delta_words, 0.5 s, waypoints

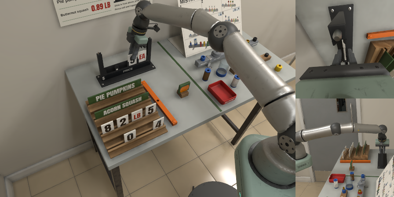R -48 703 847, -23 96 -13, 48 -1 -88, 21. Camera 807, 3 77 64, 100 -4 0

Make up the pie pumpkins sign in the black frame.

R right 12 up 51 near 23
